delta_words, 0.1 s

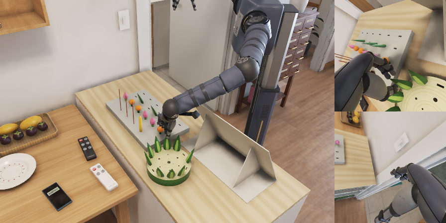R 109 504 1662, 0 100 0, -100 0 6, 96, tips 15 -12 123, 21 106 124, 4 106 125, -13 107 122, -28 104 102. L 15 842 952, -13 99 -10, 1 -10 -99, 19, tips 16 -30 124, 24 -64 125, 6 -64 125, -10 -41 63, -22 -39 58. Base. Camera 959, 1 60 80, 100 -2 0

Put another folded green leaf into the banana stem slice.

R right 0 L left 1 up 40 away 9 ccw 1 open 1t499501500i500500500m500500500r500500501l500500501 B500500500
